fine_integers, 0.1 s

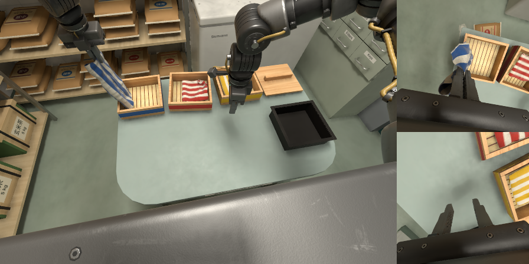R 499 -209 152, 0 -1 -100, 96 -26 0, 40. L 700 233 260, 13 0 -99, 0 -100 0, 3. Camera 115 -12 687, 48 -9 -87, -18 -98 0
49934,-20950,15157,24926,19032,-56,4005,70038,23285,25985,31346,-35,2064,341

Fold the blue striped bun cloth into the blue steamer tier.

49944,-20974,15146,24928,19035,-58,4005,70051,22704,25473,31324,99,2196,0
